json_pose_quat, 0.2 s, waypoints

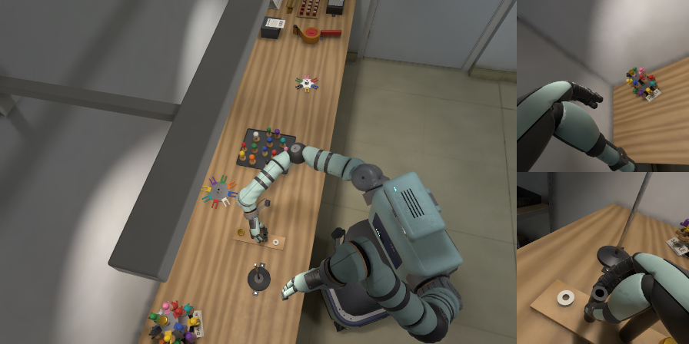R 497 -237 62, -42 24 -87, 51 86 0, 16, tips 13 23 105, 18 52 105, 4 51 105. L 486 111 641, 0 0 -100, -100 0 0, 81, tips 13 10 103, 18 -89 104, 3 -90 105. Base. Camera 595 250 1498, -10 -49 -87, -95 30 -6
{"right": {"position": [0.497, -0.237, 0.062], "rotation": [0.242, -0.254, -0.934, -0.065], "gripper": 0.016, "thumb": [0.013, 0.023, 0.105], "index": [0.018, 0.052, 0.105], "middle": [0.004, 0.051, 0.105]}, "left": {"position": [0.486, 0.111, 0.641], "rotation": [0.001, -0.707, 0.707, 0.000], "gripper": 0.081, "thumb": [0.013, 0.010, 0.103], "index": [0.018, -0.089, 0.104], "middle": [0.003, -0.090, 0.105]}, "base": [0.000, 0.000, 0.000]}

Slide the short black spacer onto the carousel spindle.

{"right": {"gripper": 0.000, "thumb": [0.013, 0.033, 0.103], "index": [0.018, 0.045, 0.104], "middle": [0.004, 0.053, 0.104]}}
